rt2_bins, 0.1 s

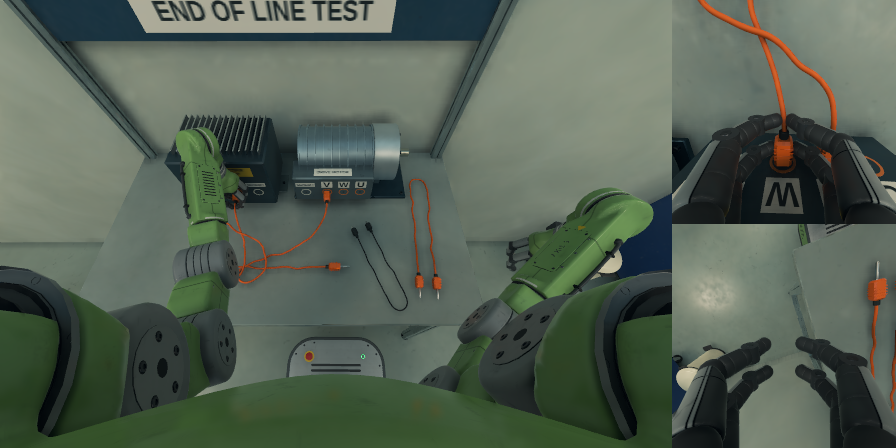R 337 -491 128, 0 0 -100, 30 95 0, 26, tips 18 -21 146, 18 21 146, -18 21 146, -18 -21 146. L 568 332 74, 5 0 -100, -2 100 0, 2, tips 18 8 146, 18 -9 145, -18 -16 146, -18 15 147. Base. Head 0 61. Camera 93 0 772, 49 0 -87, 0 -100 0

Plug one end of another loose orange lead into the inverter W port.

0 128 128 128 128 128 128 202 128 128 128 128 128 128 128 128 128 128 128 128 125 128 128 128 128 128 255 128 128 128 128 128 128 128 128 128 128 128 128 128 128 128 128 128
